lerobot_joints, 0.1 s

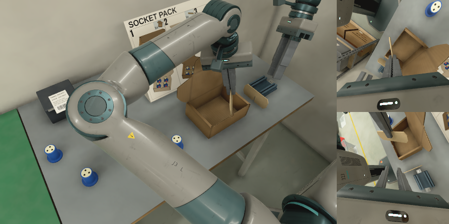R joints 130 50 -105 118 -37 75 10, 417 -143 184, -22 44 -87, 75 -50 -44, 30. L joints 113 27 -83 111 123 -82 42, 456 1 161, -11 -28 -95, 69 67 -28, 2. Torso joints 524. Base. Camera 136 455 694, 52 -36 -78, -56 -83 0
{"right_j1.pos": 130.2, "right_j2.pos": 50.3, "right_j3.pos": -104.7, "right_j4.pos": 118.0, "right_j5.pos": -36.7, "right_j6.pos": 75.2, "right_j7.pos": 9.8, "right_grip.pos": 23, "left_j1.pos": 112.7, "left_j2.pos": 26.9, "left_j3.pos": -82.9, "left_j4.pos": 110.9, "left_j5.pos": 122.5, "left_j6.pos": -82.2, "left_j7.pos": 42.5, "left_grip.pos": 2, "t1.pos": 524.0, "forward.pos": 0.0, "left.pos": 0.0, "turn_left.pos": 0.0}

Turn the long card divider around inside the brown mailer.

{"right_j1.pos": 131.0, "right_j2.pos": 48.1, "right_j3.pos": -104.7, "right_j4.pos": 117.4, "right_j5.pos": -41.1, "right_j6.pos": 81.0, "right_j7.pos": 1.5, "right_grip.pos": 23, "left_j1.pos": 111.9, "left_j2.pos": 23.8, "left_j3.pos": -82.9, "left_j4.pos": 109.2, "left_j5.pos": 120.6, "left_j6.pos": -87.0, "left_j7.pos": 31.2, "left_grip.pos": 0, "t1.pos": 524.8, "forward.pos": 0.0, "left.pos": 0.0, "turn_left.pos": 0.0}
